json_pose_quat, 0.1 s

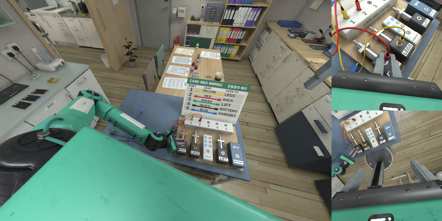R 437 -246 588, 0 0 -100, 0 -100 0, 110. L 395 49 111, 51 -57 -64, -75 -66 -1, 13. Base. Head 24 52. Camera 123 31 745, 56 25 -79, 41 -91 0
{"right": {"position": [0.437, -0.246, 0.588], "rotation": [0.000, -1.000, 0.000, 0.001], "gripper": 0.110}, "left": {"position": [0.395, 0.049, 0.111], "rotation": [0.172, 0.824, -0.373, 0.390], "gripper": 0.013}, "base": [0.000, 0.000, 0.000], "head": [0.420, 0.907]}

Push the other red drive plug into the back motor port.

{"right": {"position": [0.438, -0.246, 0.588]}, "left": {"position": [0.395, 0.049, 0.107], "gripper": 0.000}, "head": [0.418, 0.907]}
